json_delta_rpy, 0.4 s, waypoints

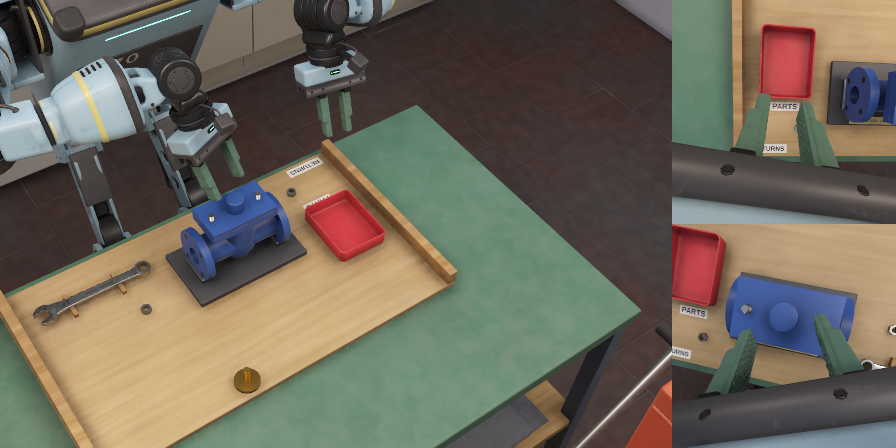R 514 -46 200, 38 17 -91, 42 -91 0, 55. L 515 179 216, 38 -5 -92, -16 -99 -1, 26. Base. Camera 1468 -558 1341, -52 41 -75, 57 82 5

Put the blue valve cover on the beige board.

{"right": {"position": {"x": 15.7, "y": 7.0, "z": -36.1}}, "left": {"position": {"x": -0.1, "y": -0.1, "z": -0.3}}}
